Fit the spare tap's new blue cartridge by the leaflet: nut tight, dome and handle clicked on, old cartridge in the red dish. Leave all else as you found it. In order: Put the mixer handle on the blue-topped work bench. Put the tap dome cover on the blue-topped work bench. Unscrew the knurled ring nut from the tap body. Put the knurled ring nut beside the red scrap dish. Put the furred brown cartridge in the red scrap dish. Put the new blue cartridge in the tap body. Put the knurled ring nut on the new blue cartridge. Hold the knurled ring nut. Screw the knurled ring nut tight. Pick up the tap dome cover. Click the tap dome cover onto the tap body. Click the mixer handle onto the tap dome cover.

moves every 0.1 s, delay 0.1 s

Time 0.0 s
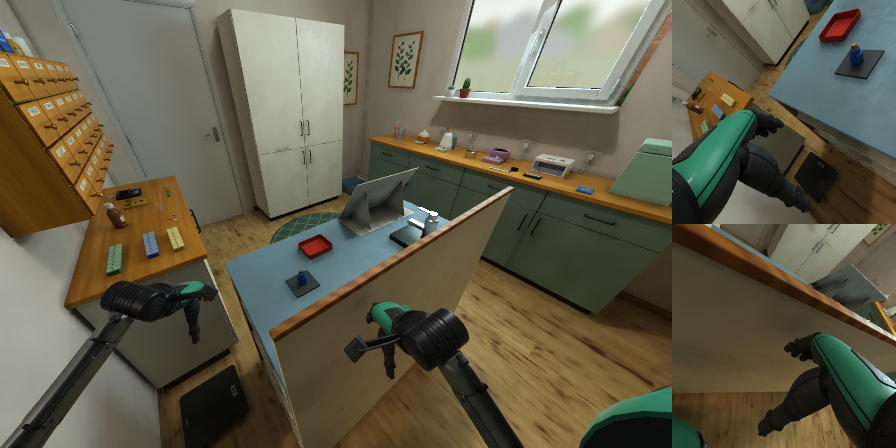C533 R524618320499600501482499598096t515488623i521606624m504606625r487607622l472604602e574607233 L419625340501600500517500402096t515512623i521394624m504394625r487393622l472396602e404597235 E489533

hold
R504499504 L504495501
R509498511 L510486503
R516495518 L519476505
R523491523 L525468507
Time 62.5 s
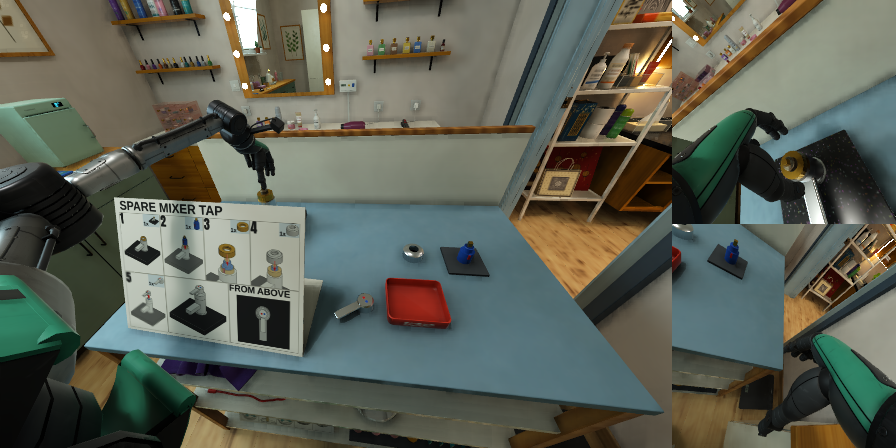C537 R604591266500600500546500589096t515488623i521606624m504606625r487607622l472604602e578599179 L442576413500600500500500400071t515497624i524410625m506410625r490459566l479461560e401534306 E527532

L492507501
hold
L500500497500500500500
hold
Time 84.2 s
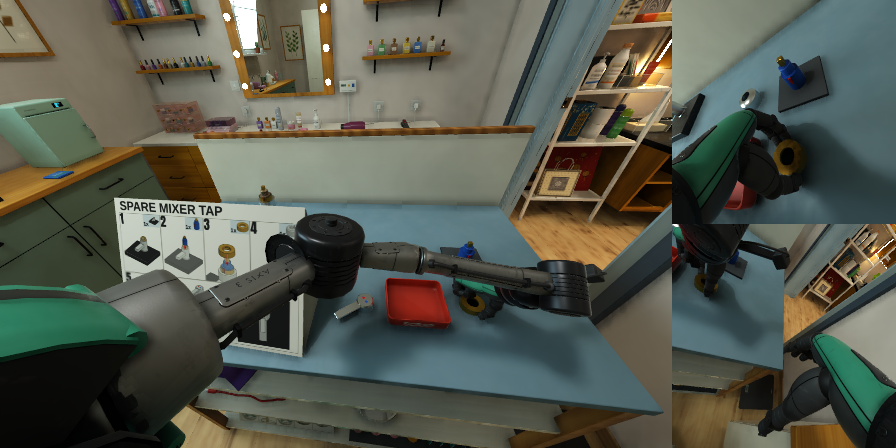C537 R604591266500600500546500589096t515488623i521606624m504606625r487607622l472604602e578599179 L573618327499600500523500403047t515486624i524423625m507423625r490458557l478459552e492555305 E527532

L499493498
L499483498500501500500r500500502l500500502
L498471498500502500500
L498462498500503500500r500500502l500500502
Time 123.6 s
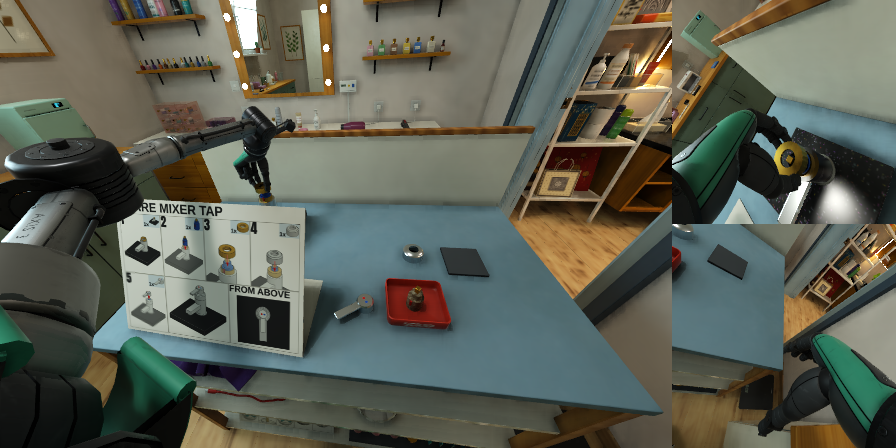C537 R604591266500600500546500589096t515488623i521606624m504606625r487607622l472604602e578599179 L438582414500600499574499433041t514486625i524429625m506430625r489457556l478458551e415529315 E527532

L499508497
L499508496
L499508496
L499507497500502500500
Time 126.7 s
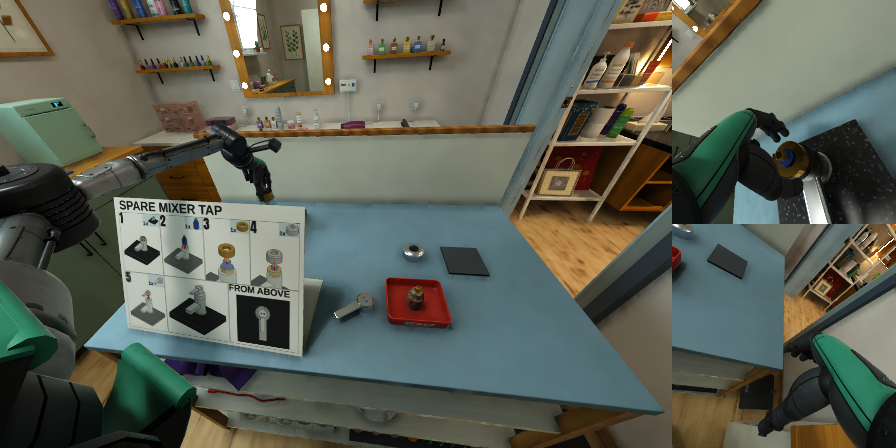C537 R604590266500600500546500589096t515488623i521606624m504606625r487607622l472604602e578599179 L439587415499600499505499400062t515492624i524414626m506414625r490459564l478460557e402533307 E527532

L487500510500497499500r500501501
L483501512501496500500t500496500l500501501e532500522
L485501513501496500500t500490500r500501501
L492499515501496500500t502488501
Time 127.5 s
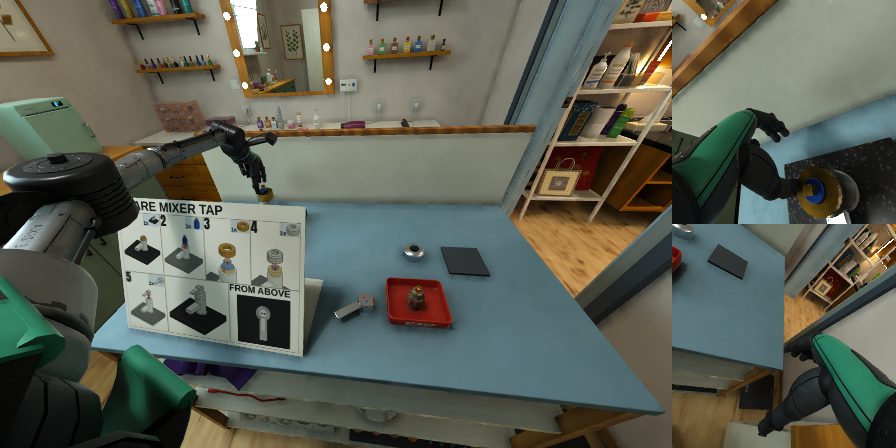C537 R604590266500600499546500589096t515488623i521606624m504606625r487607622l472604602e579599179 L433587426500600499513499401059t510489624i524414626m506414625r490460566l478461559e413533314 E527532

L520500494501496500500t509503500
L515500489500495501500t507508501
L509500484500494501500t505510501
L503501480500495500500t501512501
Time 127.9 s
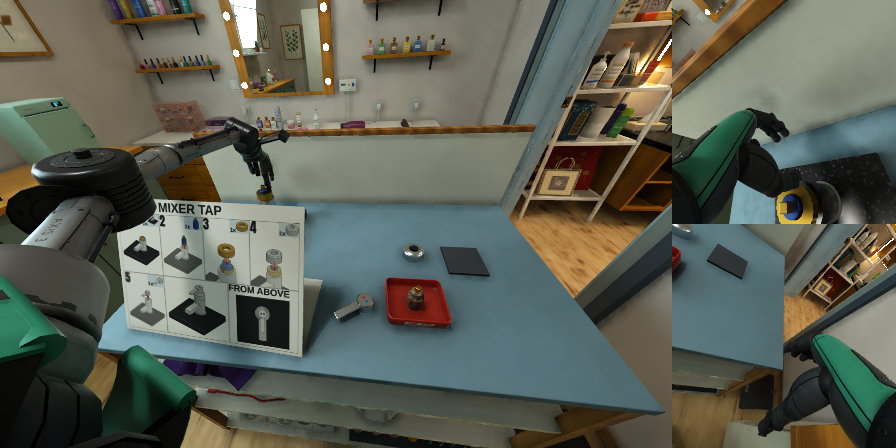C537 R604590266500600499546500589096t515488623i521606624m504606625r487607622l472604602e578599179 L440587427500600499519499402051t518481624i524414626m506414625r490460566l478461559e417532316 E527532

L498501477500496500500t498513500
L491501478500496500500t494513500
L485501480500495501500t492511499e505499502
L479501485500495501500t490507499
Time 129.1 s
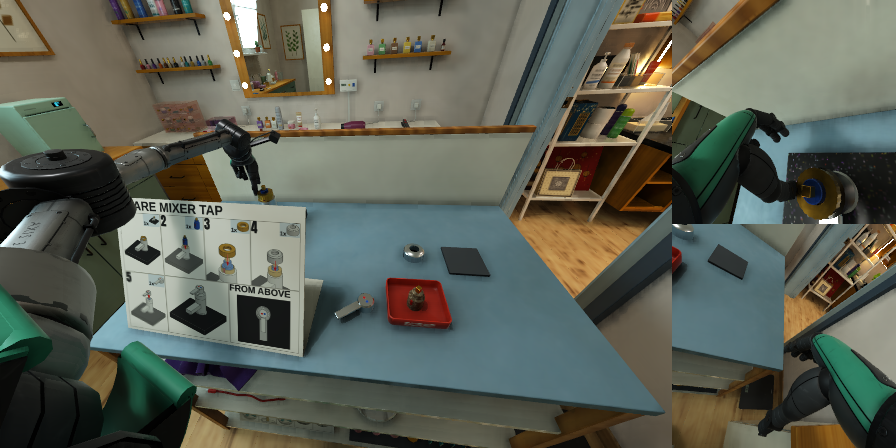C537 R604590266500600500546500589096t515488623i521606624m504606625r487607622l472604602e578599179 L430588425500600499537499407061t506491623i524414626m506414625r490460566l478461559e413532314 E527532

L520501498500496500500t510501501
L520501492501496500500t511506501
L517501486501496501500t510511502
L509501481500495501500t506515502
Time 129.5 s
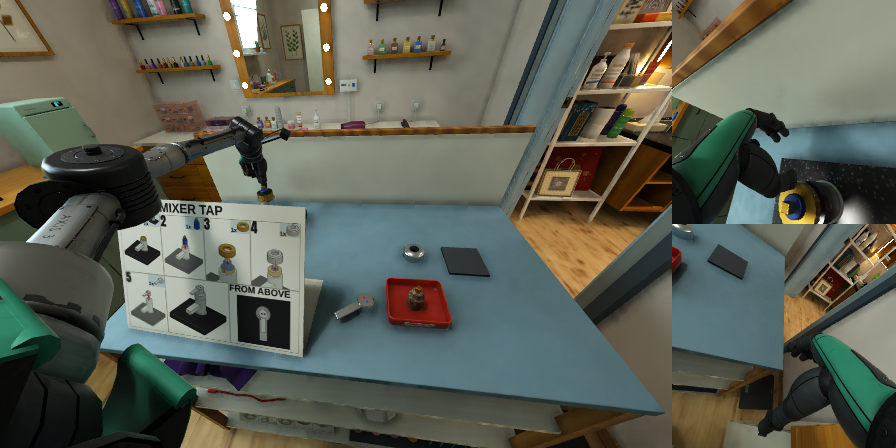C537 R604590266500600499546500589096t515488623i521606624m504606625r487607622l472604602e578599179 L437588427500600499541499409048t514478623i524414626m506414625r490460566l478461559e419532317 E527532

L500500478500494500500t500517501
L494501477500495500500t496514500
L488501478500496501500t493511499e506499503
L483501483500496501500t492506499
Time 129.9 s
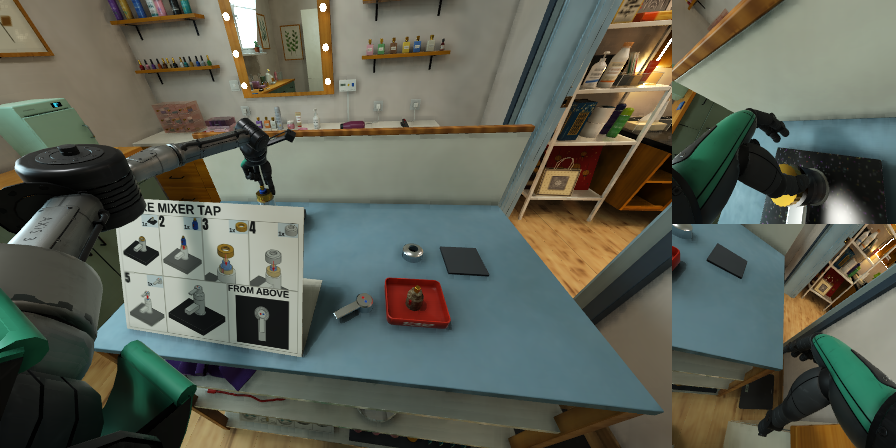C537 R604591266500600500546500589096t515488623i521606624m504606625r487607622l472604602e578599179 L439588420500600500549500413066t524496625i524414626m506414625r490460566l478461559e412530313 E527532

L479500488500496500500t491500499
L477501494499496500500t490494500
L477501501499496500500t489490500
L480501508500495500500t493487500
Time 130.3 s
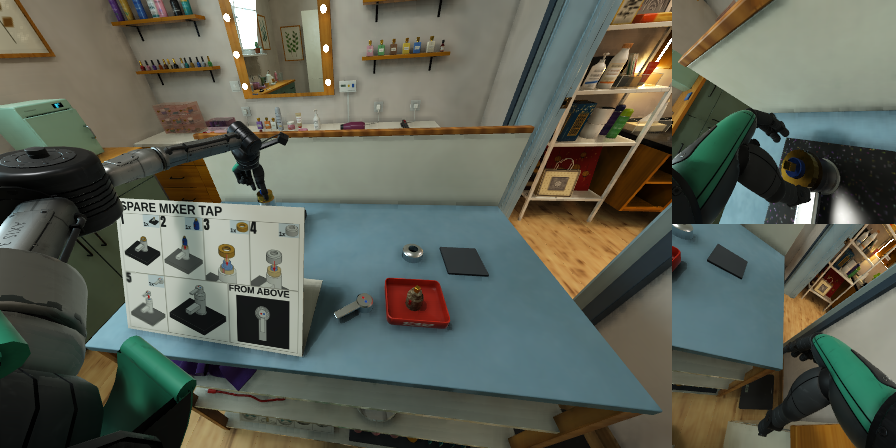C537 R604591266500600500546500589096t515488623i521606624m504606625r487607622l472604602e578599180 L433588417500600500553500415075t517505624i524414626m506414625r490460566l478461559e408530312 E527532

L487501512500495500500t500487500
L498501512500496500500t504488500
L509501510500497501500t507491501
L516501505499498501500t509495501
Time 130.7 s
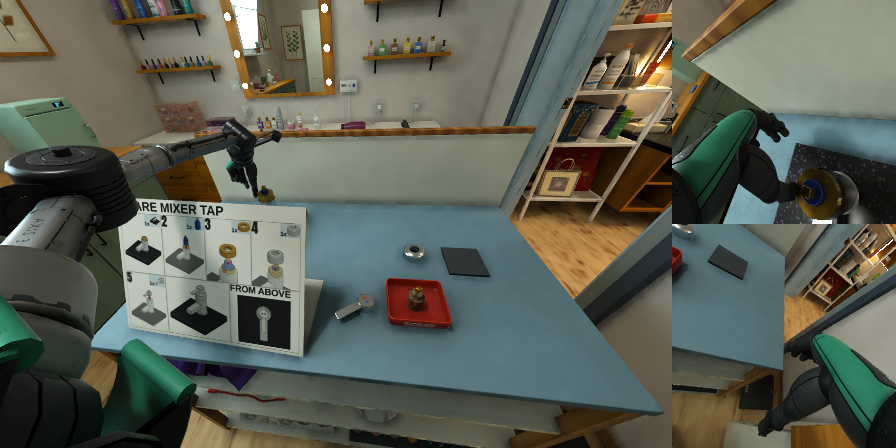C537 R604591266500600500546500589096t515488623i521606624m504606625r487607622l472604602e578599179 L428588422500600499558499419061t506491623i524414626m506414625r490460566l478461559e414531315 E527532

L521502500499498500500t510500501
L524503494500497500500t510505501
L524503488501497500500t509510501
L519502483500497501500t506515502
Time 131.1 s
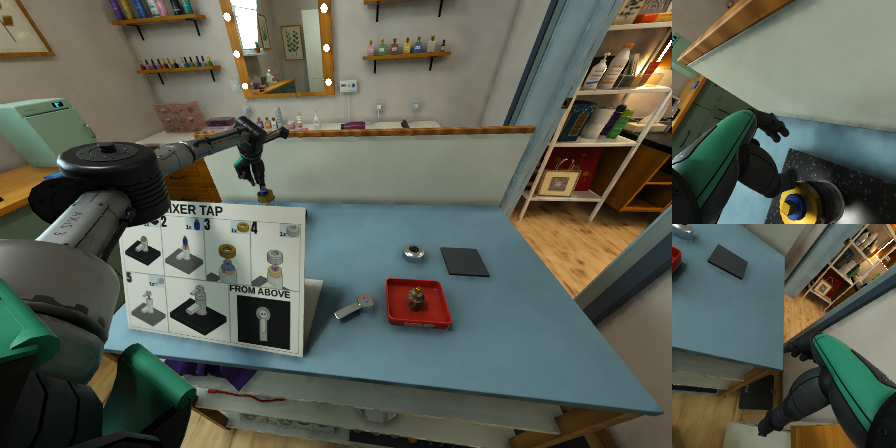C537 R604591266500600500546500589096t515488623i521606624m504606625r487607622l472604602e578599179 L433588426500600499562499422048t514478623i524414626m506414625r490460566l478461559e423531318 E527532

L509502478500496501500t501517501
L500501476500495501500t496516500
L492501476500495501500t493512500
L487501479500496500500t492508500e507499503
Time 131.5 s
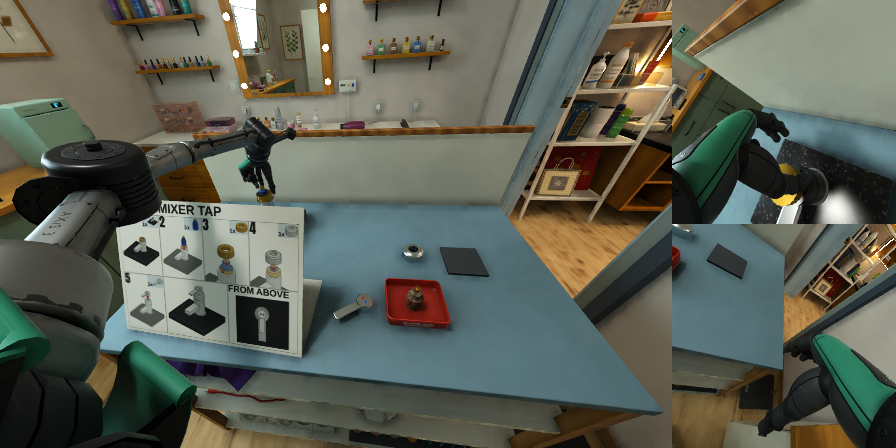C537 R604591266500600500546500589096t515488623i521606624m504606625r487607622l472604602e578599179 L437588421500600500568500426063t526492624i524414626m506414625r490460566l478461559e419530317 E527532

L482500483500496500500t491501500e509500505
L478499490500496500500t490495500
L477500496499496501500t489491500
L478500496t492487500
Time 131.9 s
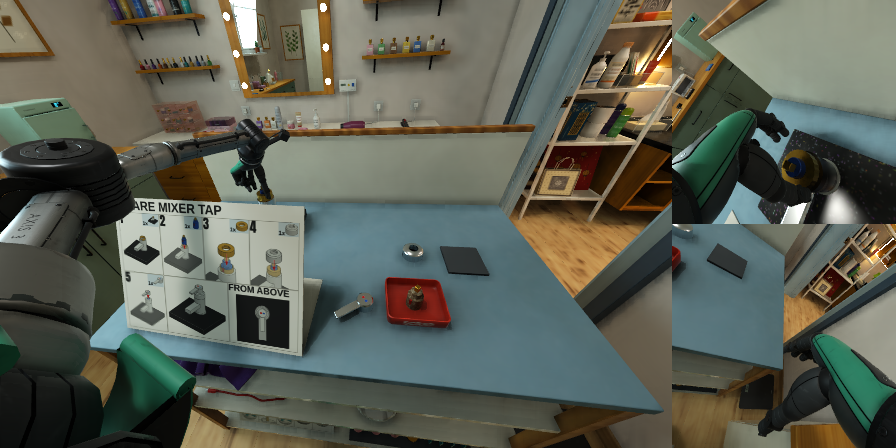C537 R604590266500600500546500589096t515488623i521606624m504606625r487607622l472604602e578599180 L431588415500600500572500431075t514505624i524414626m506414625r490460566l478461559e412529314 E527532

L484501489500498500500t500486500
L496501483t503488500
L511500483t504497501
L523499491t504501501
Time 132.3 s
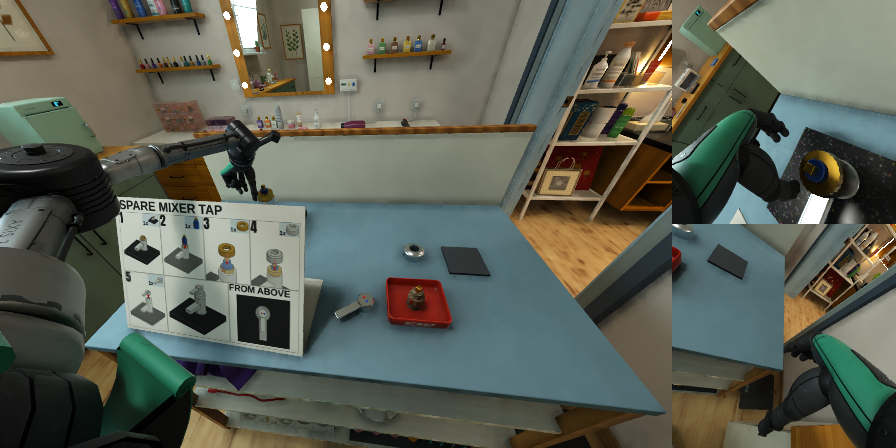C538 R604590266500600499546500589096t515488623i521606624m504606625r487607622l472604602e579599179 L427588412500600500574500433061t510491623i524414626m506414625r490460566l478461559e408529311 E527532

L529500503t503502501
L524502507t502501500
L511502503
hold
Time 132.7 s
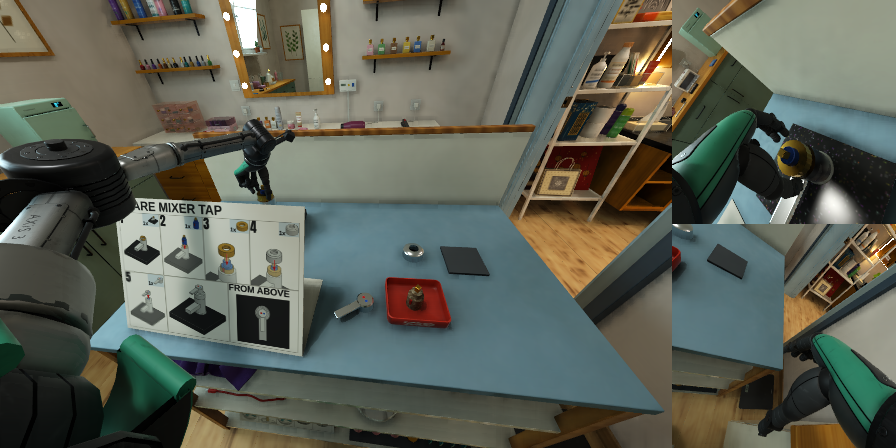C537 R604590266500600499546500589096t515488623i521606624m504606625r487607622l472604602e578599179 L438588413500600500574500433062t514491625i524414626m506414625r490460566l478461559e414529314 E527532

hold
hold
hold
hold
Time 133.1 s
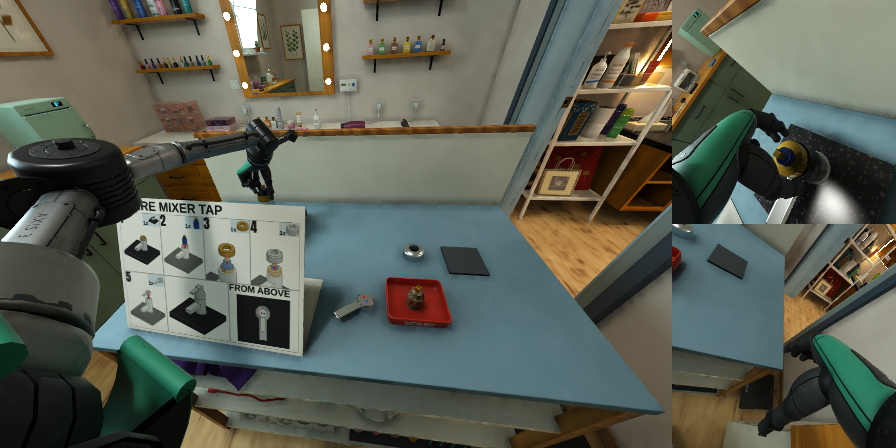C537 R604590266500600500546500589096t515488623i521606624m504606625r487607622l472604602e579599180 L439588413500600500574500433062t515491624i524414626m506414625r490460566l478461559e415529315 E527532

hold
L498500497
hold
hold
Lt500497500i499502500m501503500
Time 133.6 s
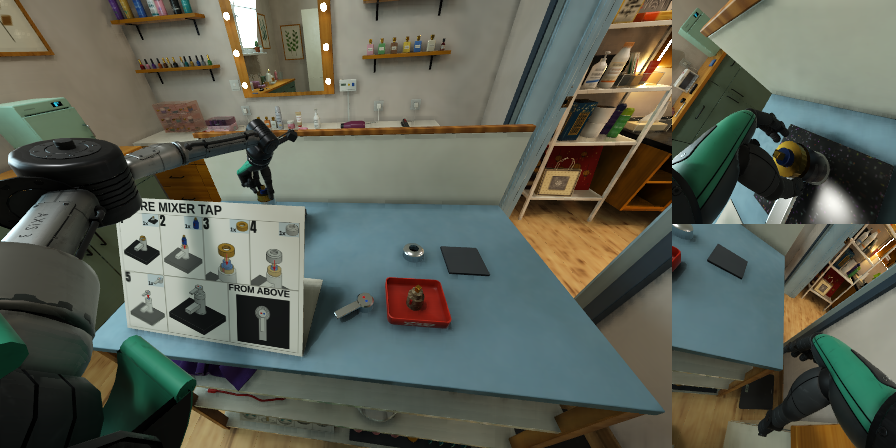C537 R604590266500600500546500589096t515488623i521606624m504606625r487607622l472604602e578599179 L439588413500600500574500433062t515492624i524414626m506414625r490460566l478461559e415529315 E527532

Lt500495500i499504500m501505500
L499501496t500495500i500504500m500505500
Lt500495500i500504500m500505500
Lt500496500i500505500m500505500
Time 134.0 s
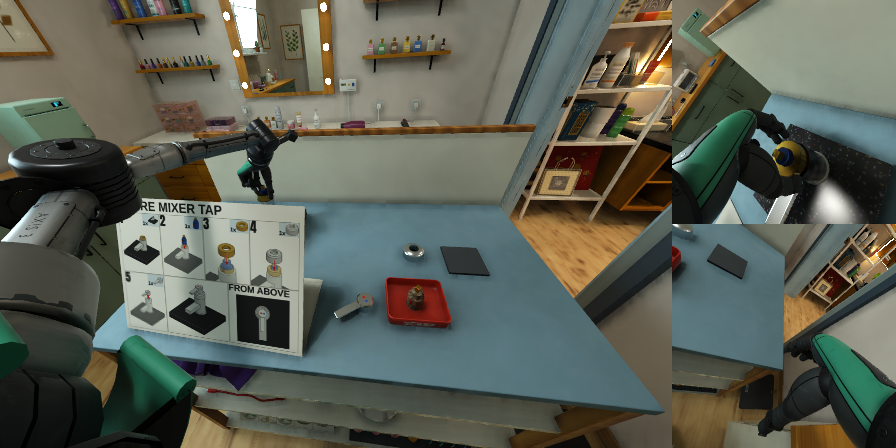C537 R604590266500600500546500589096t515488623i521606624m504606625r487607622l472604602e578599179 L439588413500600500574500433053t515487624i524418626m506419625r490460566l478461559e415529315 E527532

Lt500501500i500505500m500505500
Li500505500m500505500
Li500506500m500505500
Li500506500m500505500
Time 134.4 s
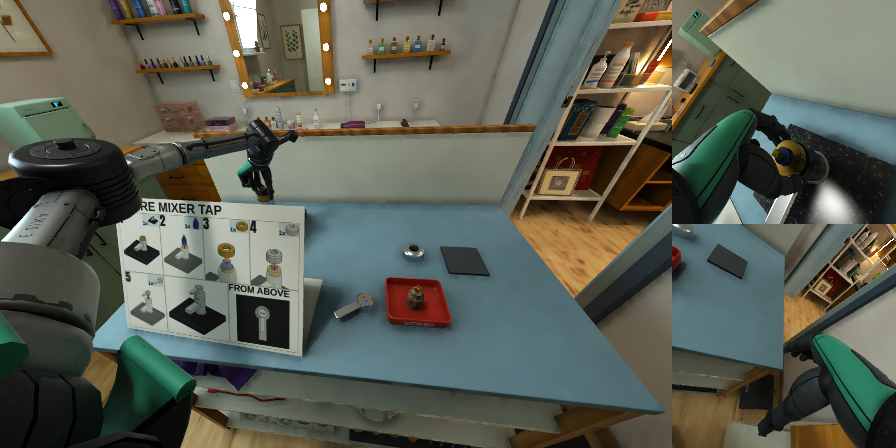C537 R604590266500600500546500589096t515488623i521606624m504606625r487607622l472604602e578599179 L439588413500600500574500433047t515487624i524424626m506425625r490460566l478461559e415529315 E527532

Li500506500m500500499
Lt500491499i500504499m500504499
Lt502473495i499512497m499512496r500500497l501499498
Lt504459488i498520494m499519493
Lt504456485i497523493m499521492r500500497l501499497
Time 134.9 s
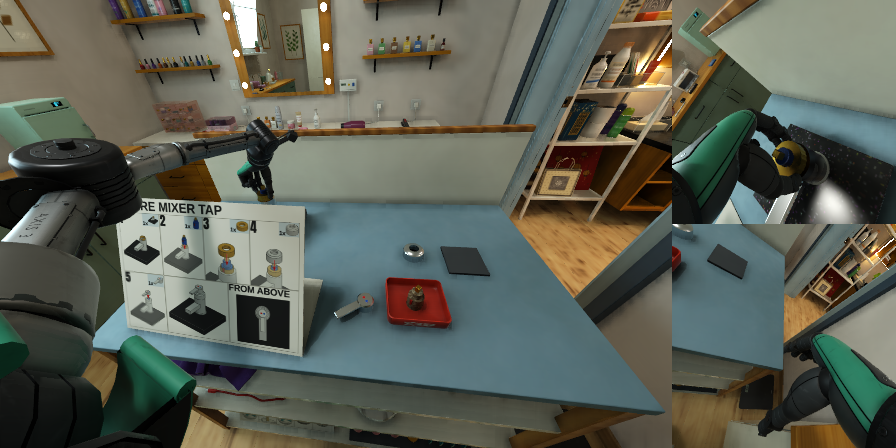C537 R604590266500600499546500589096t515488623i521606624m504606625r487607622l472604602e578599179 L439589413500600500574500433042t515485624i524428626m506428625r490460566l478461559e415529315 E527532

Lt504455484i497525492m499523491r500500497
Ll500500498
Lr500500497l500500498
Ll500500498
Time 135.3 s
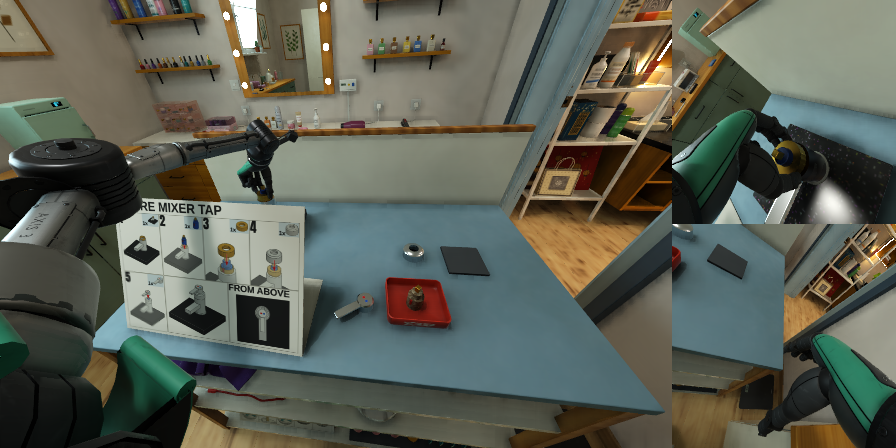C537 R604590266500600499546500589096t515488623i521606624m504606625r487607622l472604602e578599179 L439589413500600500574500433040t515484624i524429625m505429625r490460560l479460555e415529315 E527532

Lr500499497l500499498
hold
Lr500499497l500499498
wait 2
Lt503455484r500499499l500499499
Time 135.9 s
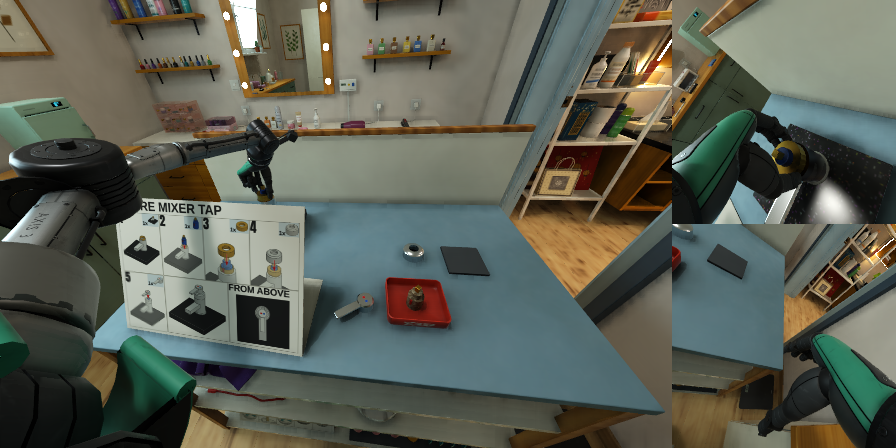C537 R604590266500600499546500589096t515488623i521606624m504606625r487607622l472604602e578599179 L439589413500600500574500433040t515484624i524429625m505429625r490459557l478459552e415529315 E527532

hold
L498500495
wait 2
L498499496500507500500
L499499496500514500500
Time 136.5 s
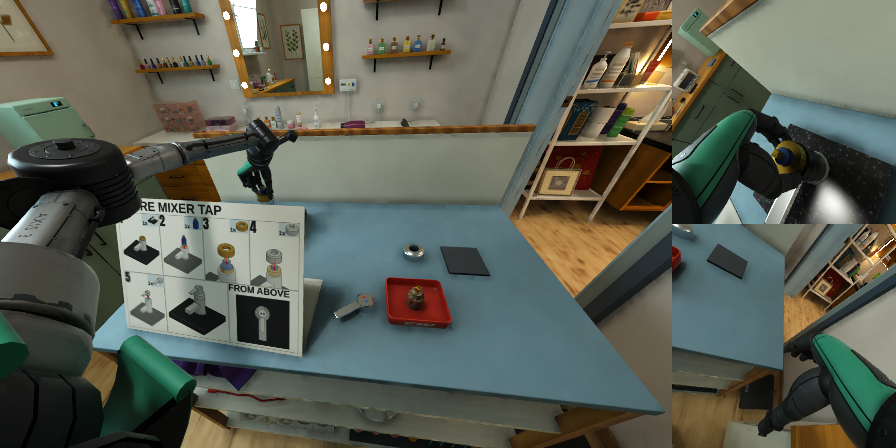C538 R604590266500600499546500589096t515488623i521606624m504606625r487607622l472604602e578599179 L439589413500600500574500433040t515484624i524429625m505428625r490458556l478458551e415529315 E527532

L499500496500517500500
L499500496500517500500e509500504
L499499496500515500500
L499499496500514500500
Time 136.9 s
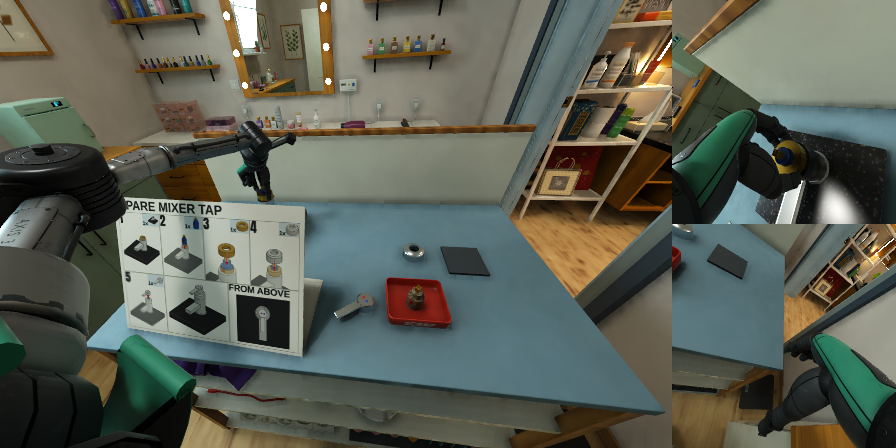C537 R604590266500600500546500589096t515488623i521606624m504606625r487607622l472604602e578599179 L439589413500600499556500417040t516484624i525428626m504429625r490458556l478458551e409529311 E527532

L499500496501514500500
L499500496501514500500t500455483r500499499
L499500497500514500500
L499500497500514500500
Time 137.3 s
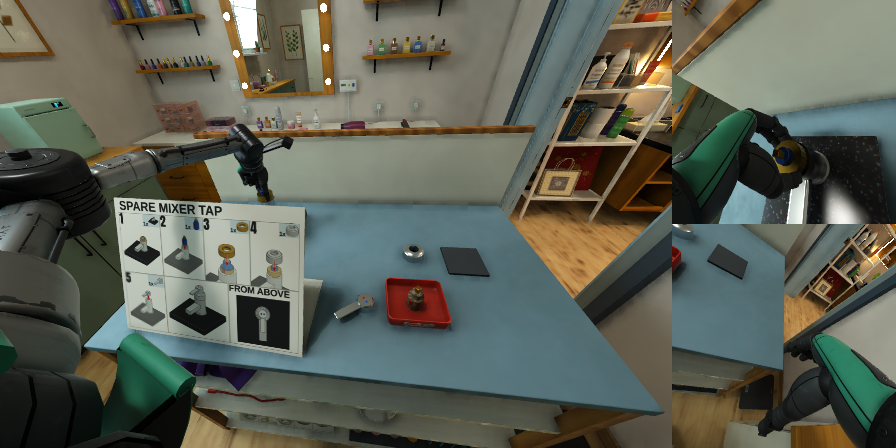C537 R604591266500600500546500589096t515488623i521606624m504606625r487607622l472604602e578599179 L439589413500600500541500409039t517484624i525429626m504429625r490458556l478458551e406530309 E527532

L499499496500514500500
L499499497500513500500
L499500497500514500500t498456484i496526491m502522491
L499499496501514500500
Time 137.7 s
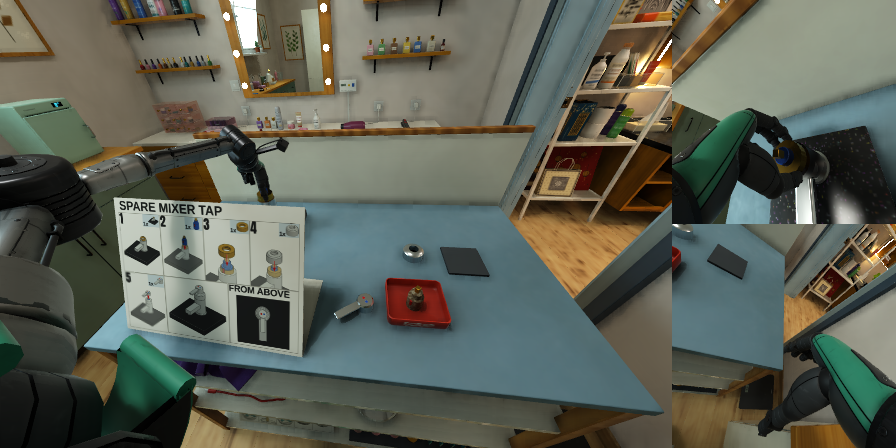C537 R604591266500600500546500589096t515488623i521606624m504606625r487607622l472604602e578599179 L439589413500600499523499403039t518484624i525429626m504430625r490457555l478458551e403531308 E527532

L500499496501514500500
L500500496500514500500
L500499496500511499500t496456484m500521492
L501499496500507499500
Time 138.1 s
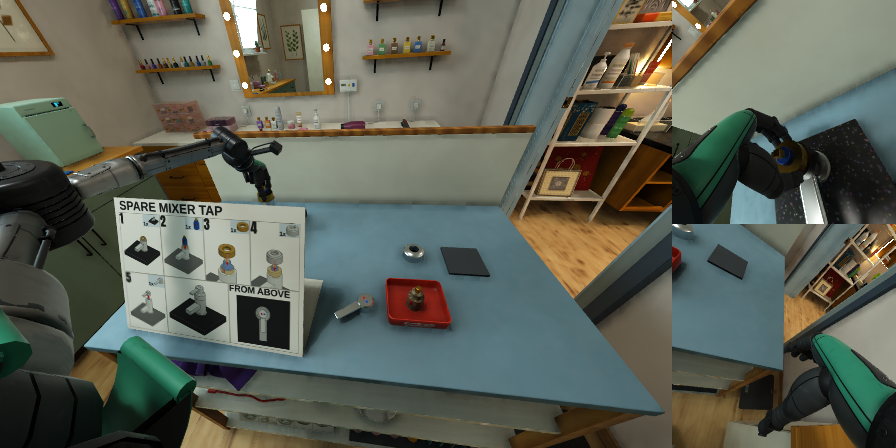C537 R604591266500600500546500589096t515488623i521606624m504606625r487607622l472604602e578599179 L439589413500600500504500400039t519484624i524428626m506430625r490457555l478458551e401532306 E527532

L501499496500506500500t494455484
L501499496500506500500
L501499496500506500500
L501499496500506500500t493455483
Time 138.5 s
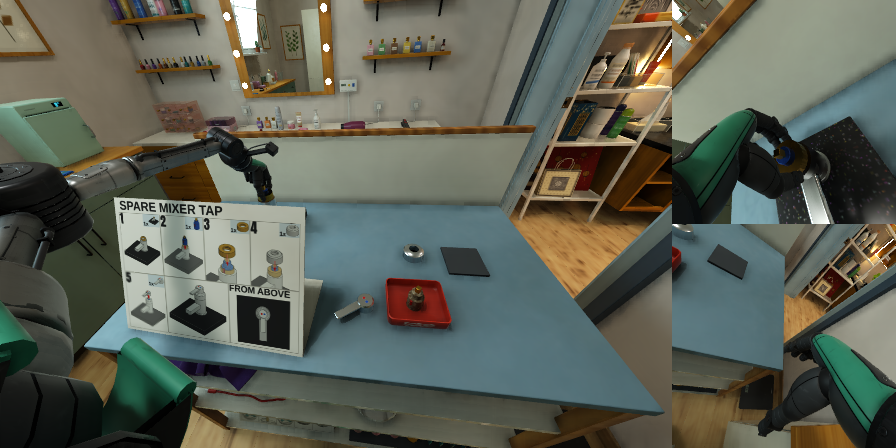C537 R604591266500600500546500589096t515488623i521606624m504606625r487607622l472604602e578599179 L439589414500600500497500400039t519484624i524428626m505430625r490457555l478458551e401533306 E527532

R500501497500500500500 L499500496500499500500
hold
hold
Lt493455483
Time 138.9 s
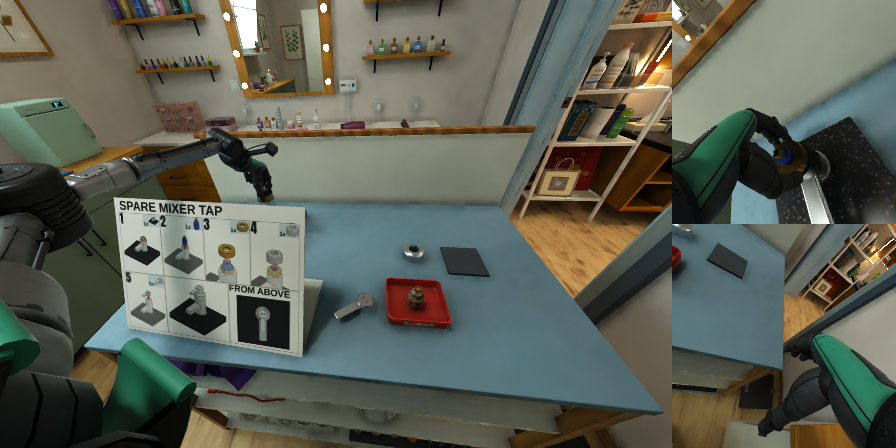C537 R604591266500600499546501589096t515488623i521606624m504606625r487607622l472604602e578599179 L439589414500600500498500400039t518484624i524428625m505430625r490457555l478458551e400533306 E527532

hold
Lt498466491i498519495m500516494
L500501496t497488498i499507499m501506498
Lt500501500i500499500m500499500
L500502496t500501500i500499500
Lt499501500i500499500m500498500
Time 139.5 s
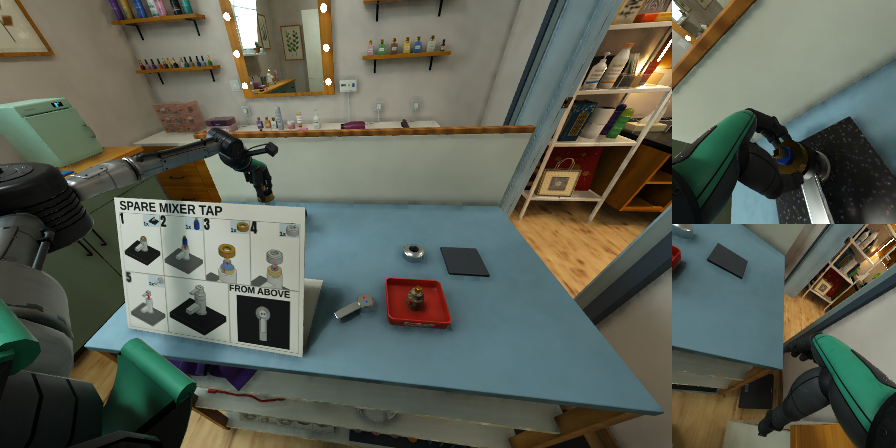C537 R604591266500600499546501589096t515488623i521606624m504606625r487607622l472604602e578599179 L439589414500600500497500400043t518486624i524426626m505429625r490457555l478458551e401533306 E527532

Lt499502500i500498500m500498500
Lt499504500i500495500m500495500r500501502l500501501
L498500497t498506500i500490500m501488500l501502504
L498498497t498509500i499487500m501484500r500501505l500501503
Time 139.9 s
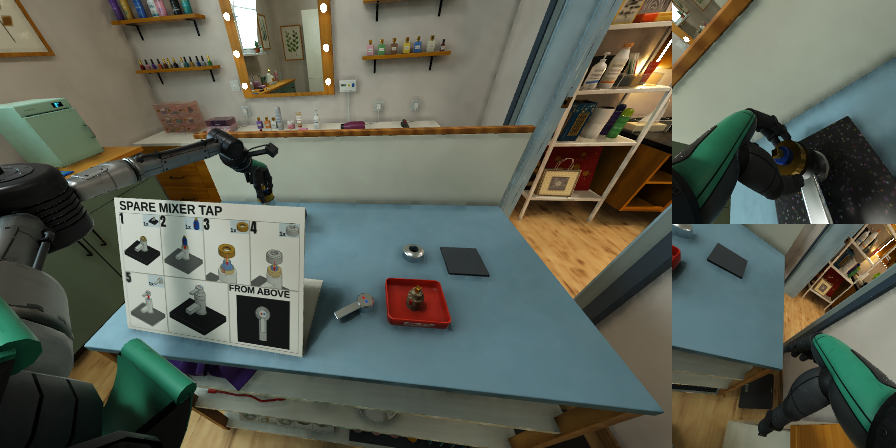C537 R604591266500600499546501589096t515488623i521606624m504606625r487607622l472604602e578599179 L439589413500600500496500400050t517489625i524422626m505424625r490458557l478458552e400533306 E527532

L499488497t498511500i499486500m501485500l501502505
L501478496t499508500r500501507l500500503
L509472493500499500500r500501505l500500503
L521474489500497500500t500501500r500501503l500500502
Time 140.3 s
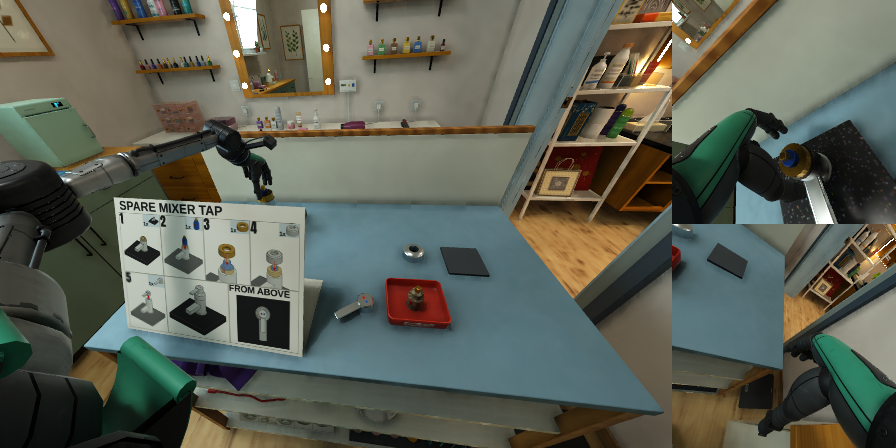C537 R604591266500600499546501589096t515488623i521606624m504606625r487607622l472604602e578599179 L440583413500600500496500400078t515500625i523407626m506407626r490459563l478460557e400532306 E527532

L535484484500495500500t500499500r500500502
L545496480500493501500t500499500
L549502478500492501500l501500501e532492523
L550503478500492500500e535491523
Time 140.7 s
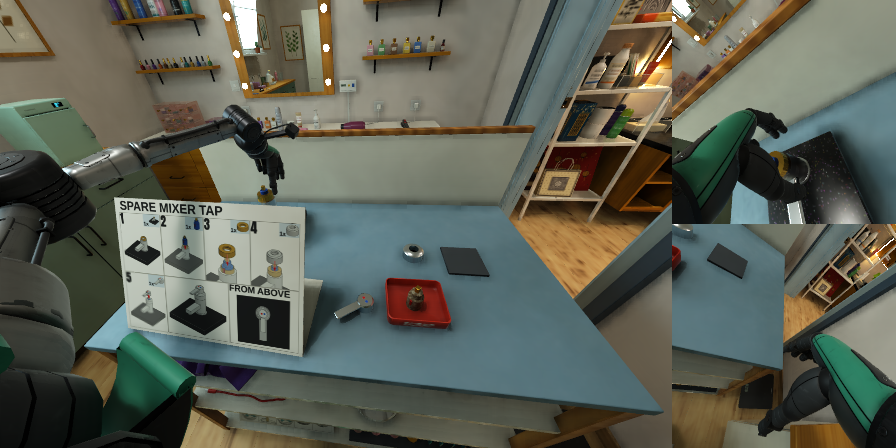C537 R604591266500600499546501589096t515488623i521606624m504606625r487607622l472604602e578599179 L458578406500600500506501400078t515500625i523407626m506407626r490460566l478460559e403529308 E527532

L549501478500493500500e539491524
L549502478499493500500l500501501
L549502478499492500500
L549503478499492500500
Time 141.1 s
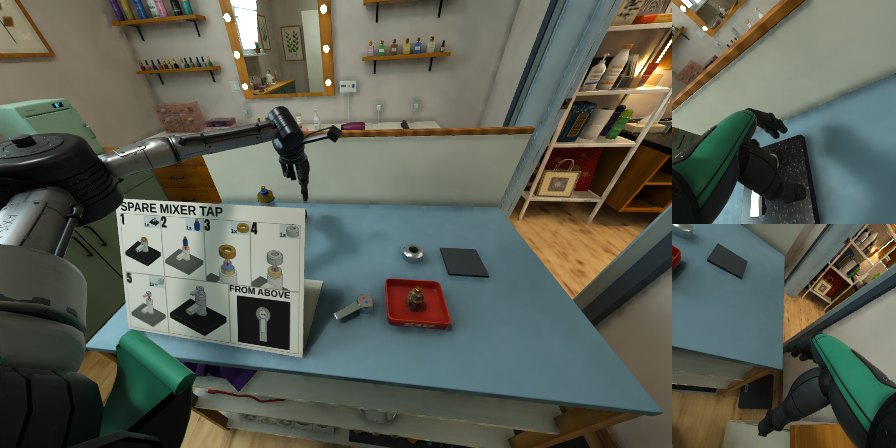C537 R604591266501600499546500589096t515488623i521606624m504606625r487607622l472604602e578599179 L477579399500600500516500401078t515500625i523407626m506407626r490460566l479461560e410527312 E527532

L550502478500493500500e553496522
L550502478500493500500e555496519
L549501478500492500500e560496517
L549501478500492500500
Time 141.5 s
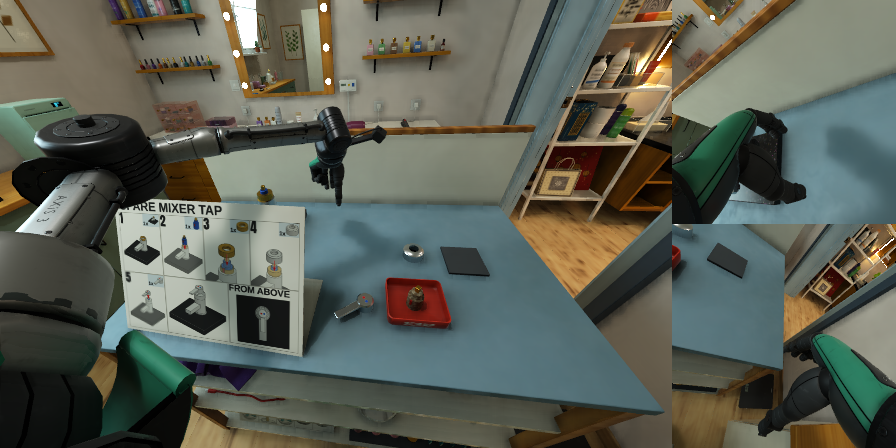C537 R604590266500600499546501589096t515488623i521606624m504606625r487607622l472604602e578599179 L501579388500600500529501404078t515500625i523407626m506407626r490460566l479461560e429523319 E527532

L549502477499493500500
L549504477499493500500
L549502478500493500500
L549502478500493500500e568507497
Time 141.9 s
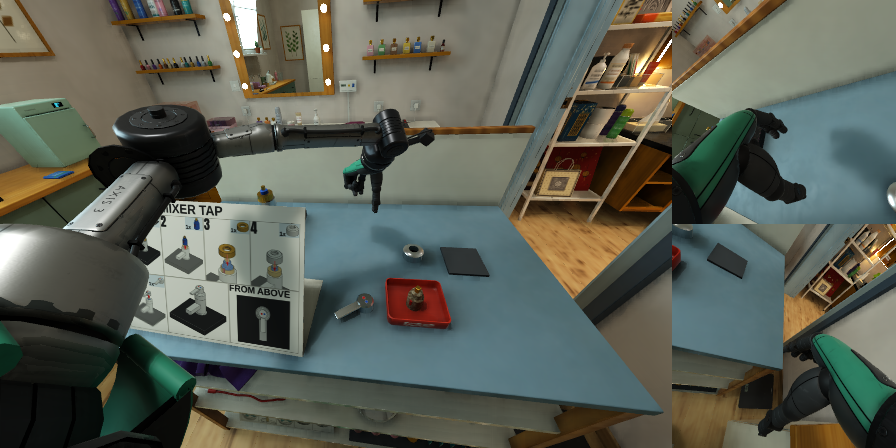C537 R604591266500600499546501589096t515488623i521606624m504606625r487607622l472604602e578599179 L523580380500600500539500408078t515500625i523407626m506407626r490460566l479461560e449523322 E527532

L548502478500492500500e571509492
L547504478500492500500e572514487
L543514478500492500500e569519482
L538523480500492500500
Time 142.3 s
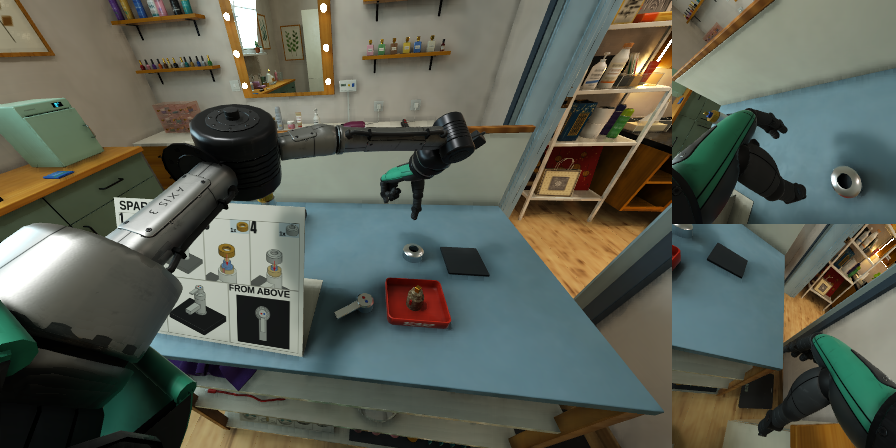C537 R604591266500600499546501589096t515488623i521606624m504606625r487607622l472604602e578599179 L543582371499600500550500413078t515500625i523407626m506407626r490460566l479461560e472524318 E527532

L525534483500493500500
L513543487500493500500
L503544492500494500500e534543482
L500542492500495500500e529544480
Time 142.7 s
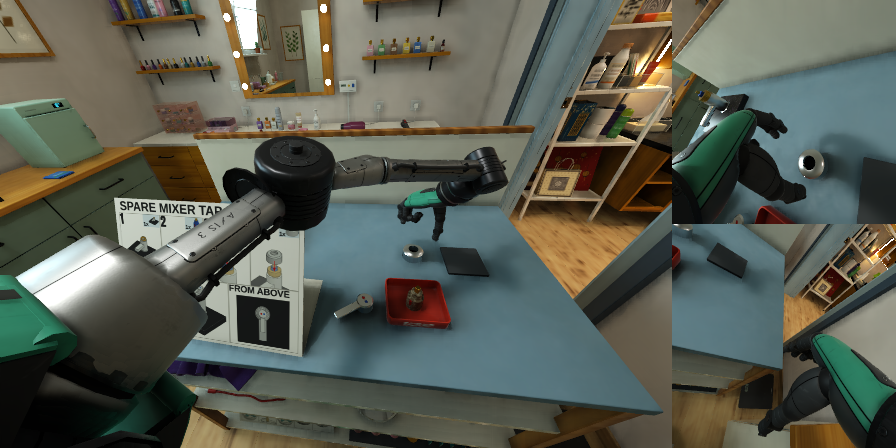C537 R604591266500600499546501589096t515488623i521606624m504606625r487607622l472604602e578599179 L552596367499600500558500419078t515500625i523407626m506407626r490460566l479461560e483532314 E527532

L499535491500497500500e526537480
L500523489500499499500e524526481
L500512489e521517484
L501504488
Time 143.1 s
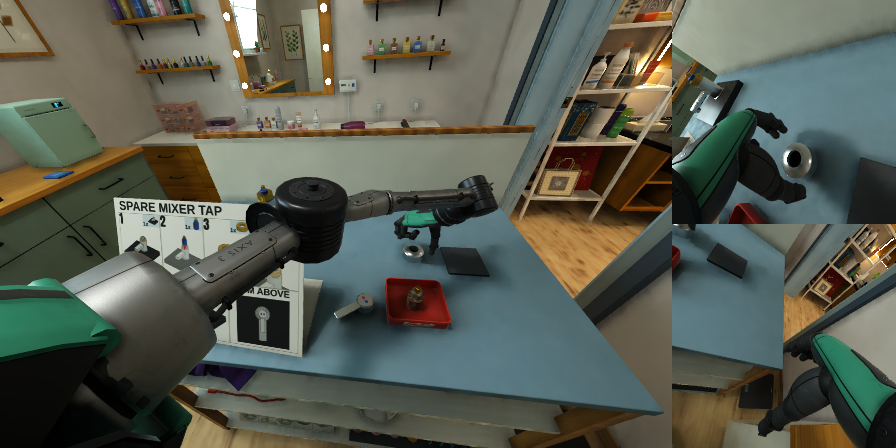C537 R604591266500600499546501589096t515488623i521606624m504606625r487607622l472604602e578599179 L551609368499600500564500423078t515500625i523407626m506407626r490460566l479461560e487544311 E527532

hold
hold
hold
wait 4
L502504487t500496500i500503500m501505500
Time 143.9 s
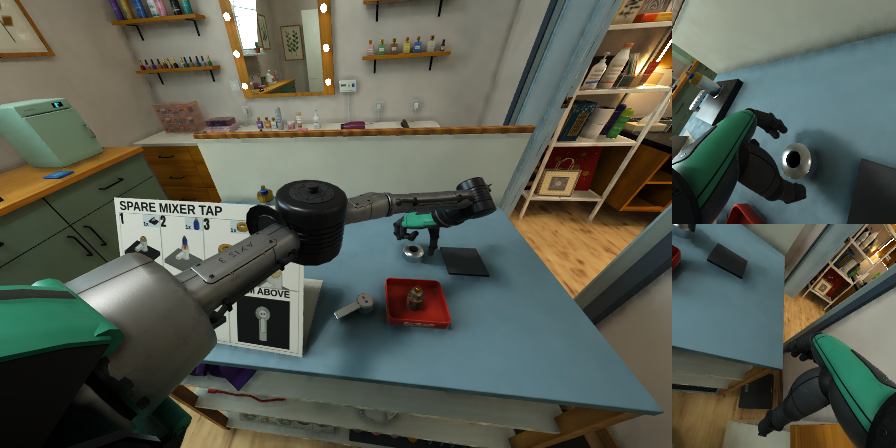C537 R604591266500600499546501589096t515488623i521606624m504606625r487607622l472604602e578599179 L551609368499600500564500424078t515500625i523407626m506407626r490460566l479461560e487545311 E527532

L501509487499503499500
L501515486t500496500m500505500
L502517486t500496500i500502500m500505500
L503514486t500496500i500502500m500505500
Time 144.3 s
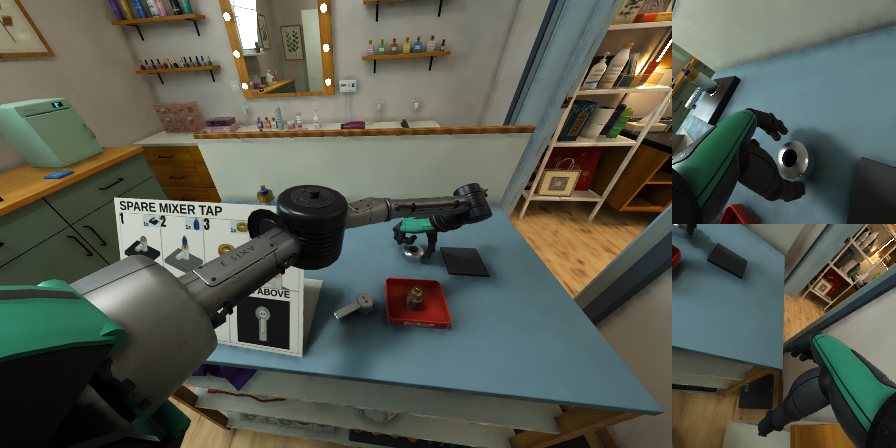C537 R604591266500600499546501589096t515488623i521606624m504606625r487607622l472604602e578599179 L551613368500600500565500424069t515496625i523410626m506412626r490460566l479461560e487547311 E527532

L502509486t500496500i500502500m500505500
L501505486t500496500i500503500m500505500
Lt500496500m500505500
Lt500496500i500502500m500505500
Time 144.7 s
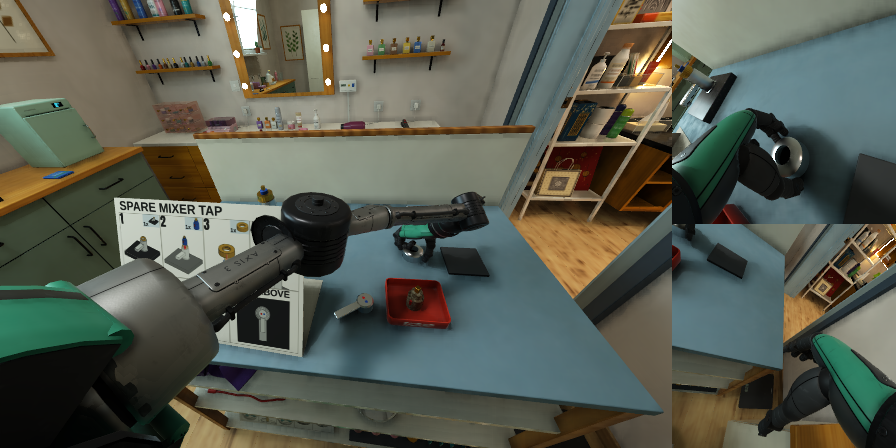C537 R604591266500600499546501589096t515488623i521606624m504606625r487607622l472604602e578599179 L551617368500600500565500424059t515490625i523413626m506420626r490460566l479461560e488549310 E527532

L503500486t500496500i500503500m500506500
Lt500501500m500506500
Li500503500m500500499
Li500503500
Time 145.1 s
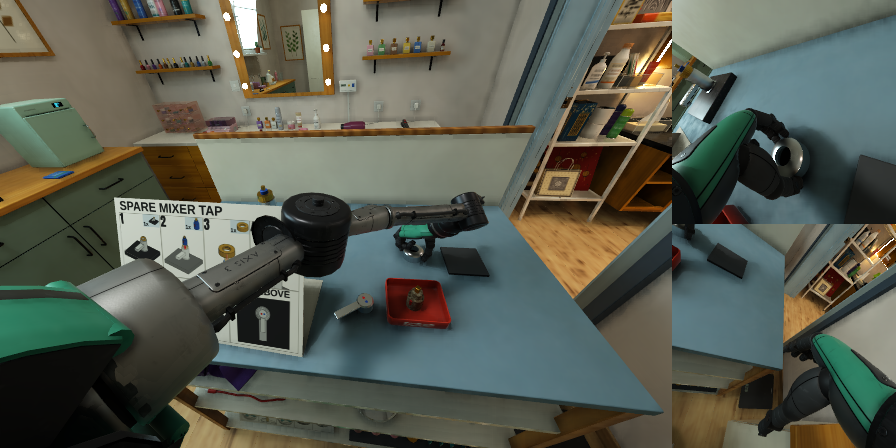C537 R604591266500600499546501589096t515488623i521606624m504606625r487607622l472604602e578599179 L551617368500600500565500424055t515490625i523416626m506423626r490460566l479461560e488549310 E527532

Li501503500
Li501504500
L503500486i500504500
Li500505500
L503499485i500506500
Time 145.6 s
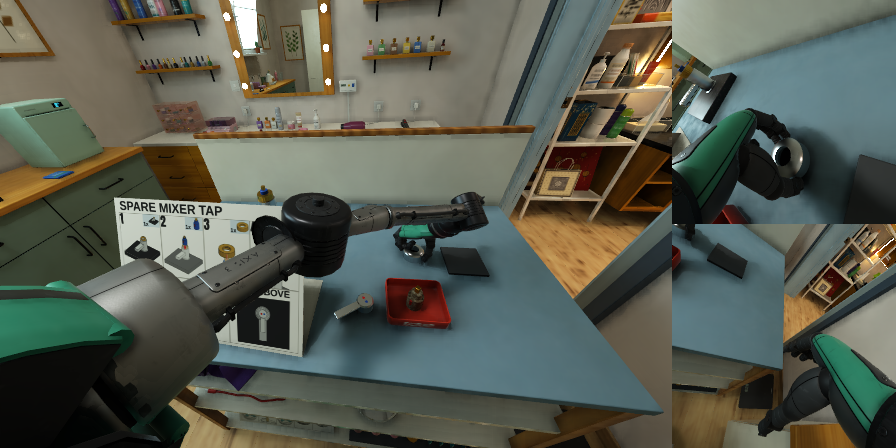C537 R604591266500600499546501589096t515488623i521606624m504606625r487607622l472604602e578599179 L551617368500600500565500424054t515491625i524421626m506422625r490460566l479461560e488549309 E527532

L503491485i500506500
L503482486t500490500i499505499m500504500r500500499l500500499
L502470488t502471495i498511497m500512497r500500497l501500498
L502461488t504456488i498519494m499519494l501500497
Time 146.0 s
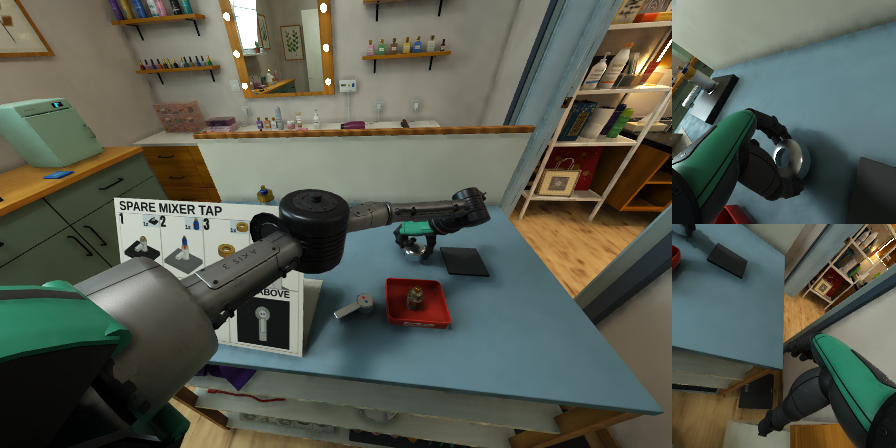C537 R604591266500600499546501589096t515488623i521606624m504606625r487607622l472604602e578599179 L551613368500600500565500424052t515491625i524425626m506423625r490460566l479461560e487548310 E527532

L503456487t504454486i498523494m499520493r500500497
L502456487500505500500t504454485i498526493m499523492r500500497l501500497
L498456490e509480495
L490457495i497526493r500500497l500500498
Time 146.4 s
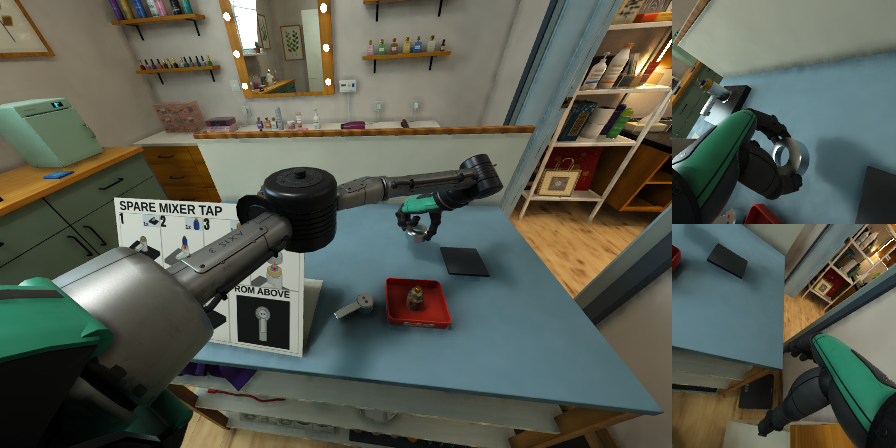C537 R604591266500600499546501589096t515488623i521606624m504606625r487607622l472604602e578599179 L550593369500600500564500423047t515487625i525424625m506424625r491460562l479461556e482537314 E527532

L477464503l500500498
L463476509r499500497l500500498
L453487514
L450494515500503500500r500499498l500499498e469499509
